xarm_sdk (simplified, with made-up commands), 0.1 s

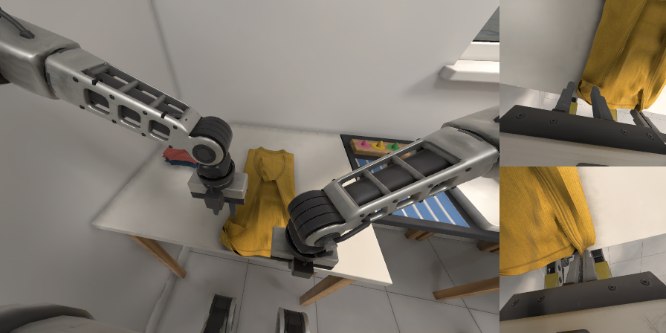R 251 -67 15, 0 -5 -100, -1 -100 5, 3. L 323 110 73, 0 -1 -100, -1 -100 1, 32. Base. Camera 120 14 438, 70 12 -70, 17 -99 0
right.set_servo_cartesian([250.8, -67.2, 14.6, 177.1, 0.0, -0.7])
right.set_gripper_position(25)
left.set_servo_cartesian([323.0, 110.3, 73.1, 179.7, 0.0, -0.4])
left.set_gripper_position(247)
base.move(0.0, 0.0, 0.0)

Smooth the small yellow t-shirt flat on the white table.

right.set_servo_cartesian([250.7, -67.2, 14.3, 177.1, 0.0, -0.7])
right.set_gripper_position(14)
left.set_servo_cartesian([321.3, 109.7, 71.2, 179.6, 0.1, -0.4])
